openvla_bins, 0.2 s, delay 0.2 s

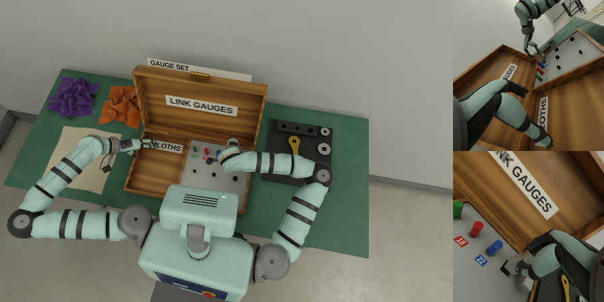R 20 3 1065, 0 37 93, 18 -92 36, 20, tips 14 23 104, 18 55 105, 4 55 105. L -326 0 1052, 24 26 93, -90 43 11, 81, tips 13 10 103, 18 -89 104, 3 -90 105. Base. Camera 1107, 0 -36 -93

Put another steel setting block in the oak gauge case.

128 128 129 128 128 128 15 128 128 128 128 128 128 128 128 128 128 128 128 128 128 128 255 128 128 128 128 128 128 128 128 128 128 128 128
